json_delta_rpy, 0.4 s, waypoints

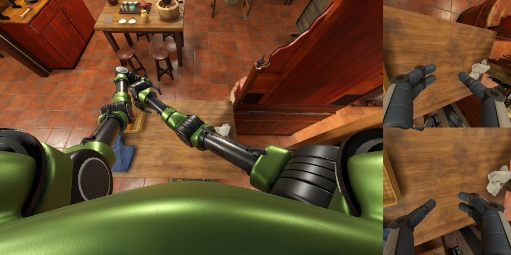R 539 250 1078, 6 -31 -95, -5 -95 30, 42, tips 0 -30 146, 12 29 147, -12 29 146. L 678 244 1078, -2 -45 -89, -3 -89 45, 42, tips 0 30 145, 12 -30 147, -12 -29 147. Base. Head 0 66. Camera 97 -3 1809, 41 0 -91, 0 -100 0

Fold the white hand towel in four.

{"right": {"position": {"x": -0.7, "y": 2.4, "z": -0.2}, "rotation": {"roll": -0.2, "pitch": 0.0, "yaw": 0.0}, "thumb": {"thumb_x": 0.0, "thumb_y": -0.2, "thumb_z": -0.1}, "index": {"index_x": 0.0, "index_y": -0.1, "index_z": 0.1}, "middle": {"middle_x": 0.0, "middle_y": 0.1, "middle_z": 0.0}}, "left": {"position": {"x": -0.9, "y": 2.4, "z": -0.1}, "rotation": {"roll": -0.1, "pitch": 0.0, "yaw": 0.0}, "thumb": {"thumb_x": 0.0, "thumb_y": 0.3, "thumb_z": -0.1}, "index": {"index_x": 0.0, "index_y": 0.2, "index_z": 0.0}, "middle": {"middle_x": 0.0, "middle_y": 0.1, "middle_z": 0.1}}, "base": {"forward": 0.3, "left": -12.0, "turn_left": 0.0}, "head": {"pan": 0.2, "tilt": 0.0}}
